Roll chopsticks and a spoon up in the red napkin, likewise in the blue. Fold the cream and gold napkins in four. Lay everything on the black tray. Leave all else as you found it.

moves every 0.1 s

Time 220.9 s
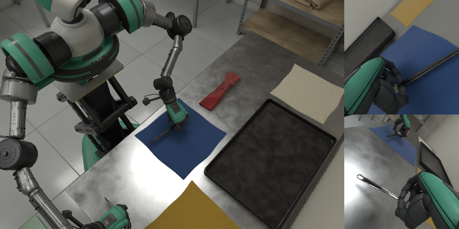C554 R454747312512599513567483572000t518537607i519552608m506544564r490542558l479541552e380683343 L505754414500600500436500577002t518466606i519443608m506455565r490458558l478459552e509696516

L502505519501488500500
L502503512500493500500
hold
hold
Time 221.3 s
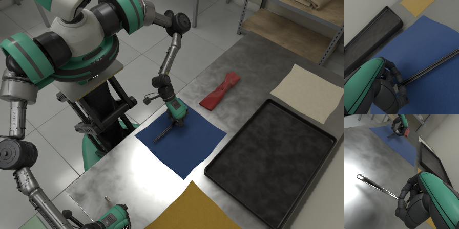C554 R454747312512599512567483572000t518537607i519552608m506544564r490542558l479541552e380683343 L506756419500600500428500569002t518466606i519443608m506455565r490458558l478459552e508695519

hold
L499503500
Rt501505497i500497499 L499506500
L499508501
L500507501
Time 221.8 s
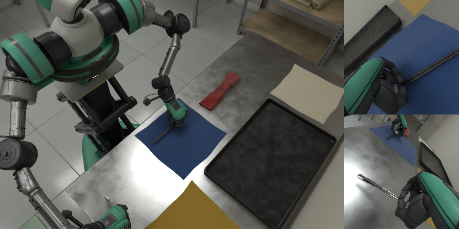C554 R454747312512599512567483572000t518537607i519552608m506544564r490542558l479541552e380683343 L506758419500600500428500569002t518466606i519443608m506455565r490458558l478459552e507696519

L500505500
hold
L500501500
L500500500i500503499
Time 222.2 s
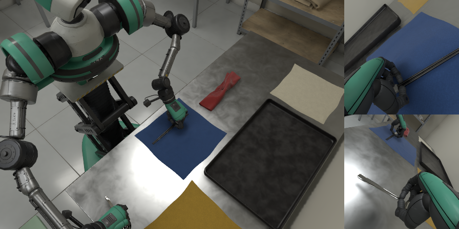C554 R454747312512599512567483572000t518537607i519552608m506544564r490542558l479541552e380683343 L506760419500600500428500569002t518466606i519443608m506455565r490458558l478459552e507697519

Lt500499500i500501500
Lt500501500i500499500
Lt500502500
Lt500503500i500497500
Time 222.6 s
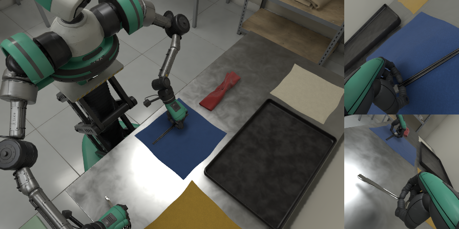C554 R454747312512599512567483572000t518537607i519552608m506544564r490542558l479541552e380683343 L506760419500600500428500569003t518467606i519442608m506455565r490458558l478459552e507697519

Li499495500m500501504r500501503l500500502
Lt500501500m500500506r500503503l500500503
Lm500501507r500501506l500501503
Lt500502500i500497500m500500505
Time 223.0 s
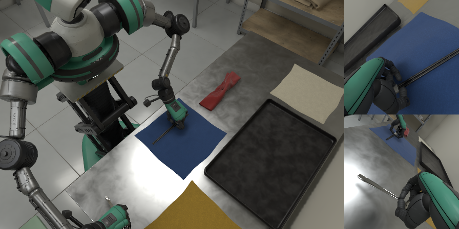C554 R454747312512599512567483572000t518537607i519552608m506544564r490542558l479541552e380683343 L506759419500600500428500569007t518469606i518437608m506456570r490461561l478460555e507697519

Lm500500502l500500502
Li500498500m500500502r500500502l501500502
Lr500500502
Lt499503500i499498500l500500502
Li499497500l500500501
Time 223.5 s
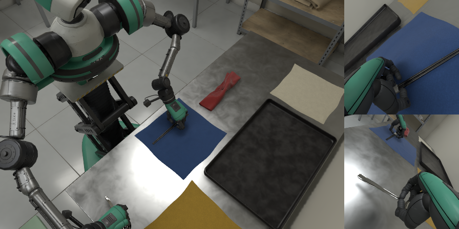C554 R454747312512599512567483572000t518537607i519552608m506544564r490542558l479541552e380683343 L506759419500600500428500569011t518471606i518434608m506457574r490460566l478460558e507697519

hold
Lt500501500l501501501
L500499500t500501500
R501499502500501500500 L500495501e503496499
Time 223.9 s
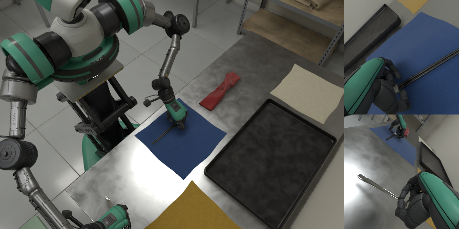C554 R454747312512599512567483572000t518537607i519552608m506544564r490542558l479541552e380683343 L506759419500600500428500569015t517474606i517432608m506457574r490460566l479461559e507697519

R502499504500502500500 L500490501e504494500
R504499508499504501500 L500484501e504493501
R505499512499506501500 L501480502t500501500i500499500
R507499515500507501500 L501479502
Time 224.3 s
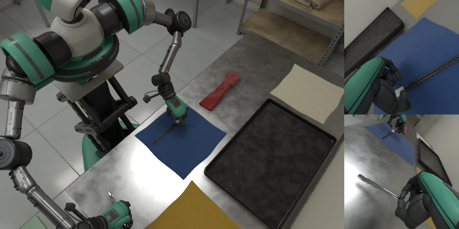C554 R456747315511599511572485567000t518537607i519552608m506544564r490542558l479541552e376683343 L506752420500600500428500569016t517475606i517431608m506457574r490460566l479461559e508693520

R509498517500509501500 L501482502t500502500i500498499
R511498521499510502500 L503486503
R512497524499511502500 L505488503t500502500i500498500
R512498526499512502500 L507490504t500503500i500497500
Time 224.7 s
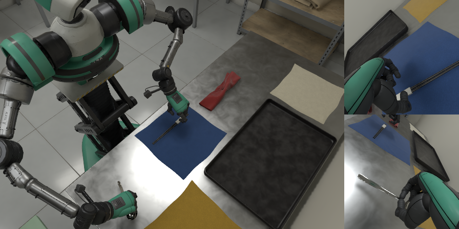C554 R461746325510599508582488556000t518537607i519552608m506544564r490542558l479541552e368683344 L508746421500600500428500569019t517477606i517429607m506457574r490460566l479461559e510690521

R513498526499513501500e486493499 L509490506500500499500
R514498528499514502500 L511490507499500499500t499503500i499497500
R515497529499514502500 L514491509499500499500
R515498529499514502500 L516492510499500498500t499503500i499497500
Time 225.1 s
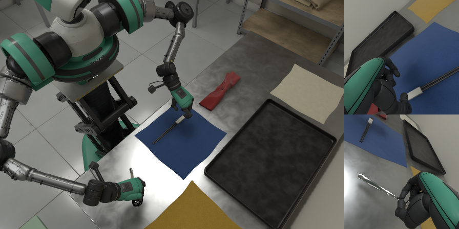C554 R467746336508600504592491538000t518537607i519552608m506544564r490542558l479541552e364680343 L513742424502600499428502569024t516481606i516426607m506457574r490460566l479461559e511685525

R514498529499515502500 L518492511498499498500
R514498529499514502500 L520493512498499498500t500503501i500497500
R514498528500514502500 L522493513498500498500t500503501i500497500
R514499527500513502500 L525494515498500498500t499504502i499497502
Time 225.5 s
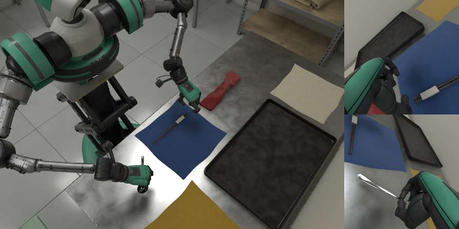C554 R473745349505600501598495518000t518537607i519552608m506544564r490542558l479541552e365680343 L522739429505600496428506569030t516484607i516422608m506457574r490460566l479461559e511677531

R514499526499513502500 L527494516498500498500t499502501
R513500526499512502500 L528495516498500498500t499503504i499497505
R512500524500512502500 L530496517498499498500
R511500524500512502500 L531496519497499497500t500503505i500497505
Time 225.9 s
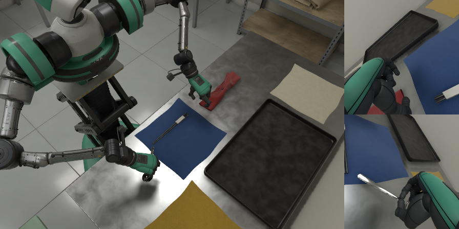C554 R479745359502600500600498500000t518537607i519552608m506544564r490542558l479541552e370684344 L535737437508599493427511568035t515488611i515418613m506457574r490460566l479461559e509666538

R512500524500511502500 L533497519497500497500t500503504
R512501525500511502500e520511504 L535498520497500497500t500504505i500497504
R512502525500512502500e521511505 L534499519497499497500i500498503
R512501525500512502500 L521500513t500501502
